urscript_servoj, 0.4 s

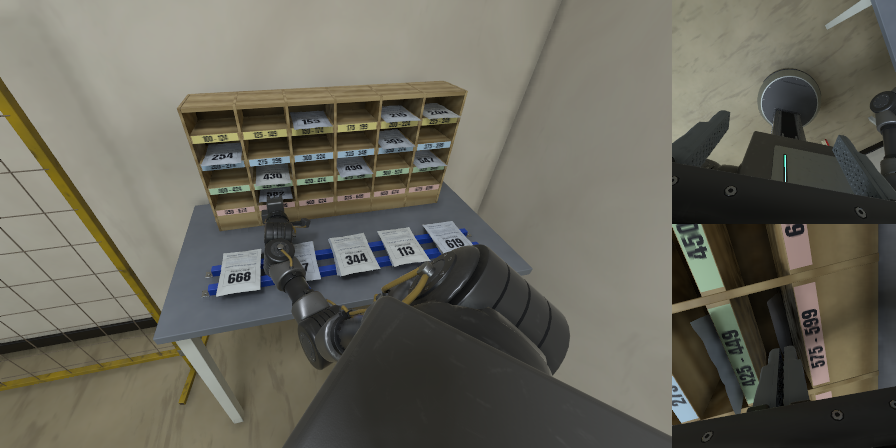R joints 29 6 23 75 23 -18 79, 690 -602 877, 71 -69 -12, -9 9 -99, 3. L joints 162 20 -100 114 -72 68 -170, 300 119 1289, 0 0 -100, 0 -100 0, 110. Torso joints 694. Base. Head -57 39. Camera 97 -72 1401, 43 -65 -63, -83 -55 0
servoj([0.5038, 0.1013, 0.3931, 1.3081, 0.4077, -0.3069, 1.3811]) # right
rq_move(248) # right
servoj([2.8246, 0.3528, -1.7389, 1.9901, -1.2588, 1.1806, -2.9749]) # left
rq_move(0) # left
set_torso([0.694])
set_base([0.000, 0.000, 0.0000])
set_head([-0.9863, 0.6796])

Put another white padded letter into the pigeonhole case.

servoj([0.5025, 0.1004, 0.3930, 1.3097, 0.4065, -0.3073, 1.3813]) # right
rq_move(162) # right
set_base([0.000, 0.000, -0.0002])
